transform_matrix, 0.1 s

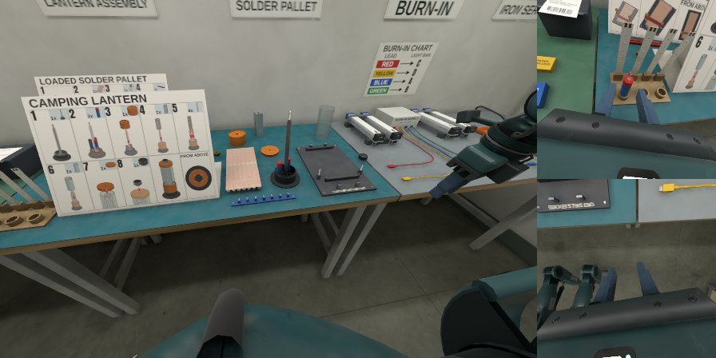R 331 -458 891, 17 4 -98, 17 -99 -1, 36. L 476 629 848, 84 -23 -50, -26 -97 0, 36. Base. Camera 113 -15 1169, 75 -14 -64, -18 -98 0
right matrix: 0.970 0.171 0.174 0.331 0.166 -0.985 0.042 -0.458 0.178 -0.012 -0.984 0.891; gripper: 0.036
left matrix: 0.483 -0.262 0.836 0.476 -0.129 -0.965 -0.228 0.629 0.866 0.002 -0.500 0.848; gripper: 0.036
base: 0.000 0.000 0.000

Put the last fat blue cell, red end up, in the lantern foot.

right matrix: 0.970 0.171 0.174 0.331 0.166 -0.985 0.043 -0.458 0.178 -0.012 -0.984 0.891
left matrix: 0.482 -0.260 0.837 0.494 -0.131 -0.966 -0.225 0.625 0.866 -0.001 -0.499 0.842
